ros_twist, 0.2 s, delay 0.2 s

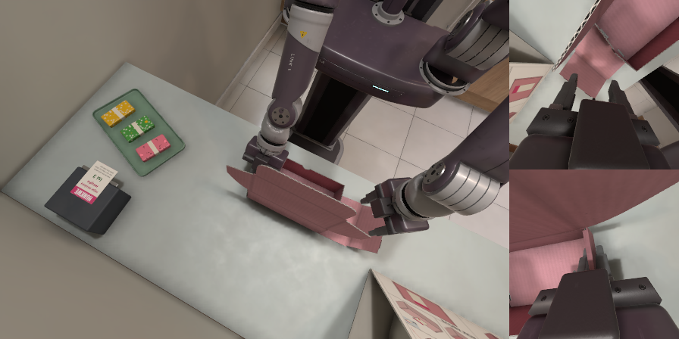R 492 -104 869, 50 1 -87, 1 -100 0, 11. L 461 170 965, 1 0 -100, -83 -56 -1, 60. Base. Camera 687 -45 1488, -35 -12 -93, -47 88 7

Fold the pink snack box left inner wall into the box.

right_twist: {linear: {x: 0.000, y: 0.000, z: 0.000}, angular: {x: 0.00, y: 0.00, z: 0.00}}
right_gripper: {position: 0.010}
left_twist: {linear: {x: 0.006, y: 0.075, z: -0.004}, angular: {x: -0.01, y: 0.00, z: 0.69}}
left_gripper: {position: 0.060}
cmd_vel: {linear: {x: 0.000, y: 0.000}, angular: {z: 0.00}}
